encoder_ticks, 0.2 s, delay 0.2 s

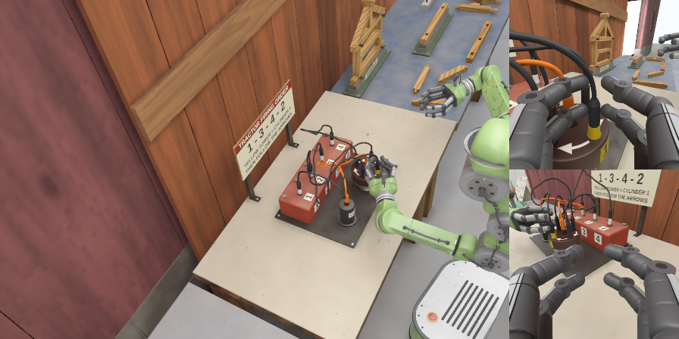R joints 46 -32 73 59 132 -136 58, 454 -243 186, 50 84 -19, 86 -51 0, 21, tips 18 -19 147, 18 19 147, -18 19 147, -18 -19 147. L joints 14 -30 20 105 110 -75 26, 466 62 150, 65 -76 3, -76 -65 -1, 12, tips 18 14 146, 18 -14 146, -18 -15 145, -18 16 146. Torso joints 687. Base. Camera -131 1077 1423, 54 -42 -73, -73 -66 -16
2572,1688,2875,2714,3553,505,2702,21,18,-19,147,18,19,147,-18,19,147,-18,-19,147,2208,1708,2278,3248,3303,1194,2340,12,18,14,146,18,-14,146,-18,-15,145,-18,16,146,687,0,0,2048

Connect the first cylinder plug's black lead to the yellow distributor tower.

2572,1688,2875,2714,3553,505,2703,21,18,-19,147,18,19,147,-18,19,147,-18,-19,147,2225,1699,2281,3257,3310,1172,2352,23,18,19,146,18,-20,146,-18,-19,147,-18,19,147,687,0,0,2048
